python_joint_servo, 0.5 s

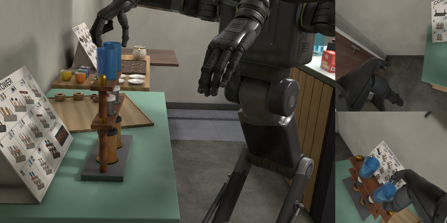R joints 100 64 -84 125 65 -92 77, 431 -272 363, 0 0 -100, 95 -32 0, 62, tips 15 7 125, 24 84 126, 6 84 125, -10 42 57, -22 41 51. L joints 115 48 -111 109 72 -65 66, 512 199 344, 0 0 -100, -100 0 0, 96, tips 15 12 123, 21 -106 124, 4 -106 125, -13 -107 122, -28 -104 102. Torso joints 375. Base. Camera 1140 632 528, -70 -65 -31, -69 72 4
right.servo_j([1.739, 1.112, -1.465, 2.183, 1.142, -1.609, 1.351])
right.gripper.move(0.062)
right.move_thumb(0.015, 0.007, 0.125)
right.move_index(0.024, 0.084, 0.126)
right.move_middle(0.006, 0.084, 0.125)
right.move_ring(-0.010, 0.042, 0.057)
right.move_little(-0.022, 0.041, 0.051)
left.servo_j([2.012, 0.844, -1.933, 1.897, 1.249, -1.137, 1.152])
left.gripper.move(0.096)
left.move_thumb(0.015, 0.012, 0.123)
left.move_index(0.021, -0.106, 0.124)
left.move_middle(0.004, -0.106, 0.125)
left.move_ring(-0.013, -0.107, 0.122)
left.move_little(-0.028, -0.104, 0.102)
torso.move(0.375)
base.move(0.000, 0.000, 0.000)

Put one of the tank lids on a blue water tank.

right.servo_j([1.772, 1.178, -1.413, 2.136, 1.202, -1.630, 1.236])
right.gripper.move(0.064)
right.move_thumb(0.015, 0.008, 0.125)
right.move_index(0.024, 0.085, 0.126)
right.move_middle(0.006, 0.087, 0.125)
right.move_ring(-0.010, 0.040, 0.066)
right.move_little(-0.022, 0.039, 0.060)
left.servo_j([2.013, 0.845, -1.932, 1.900, 1.248, -1.137, 1.153])
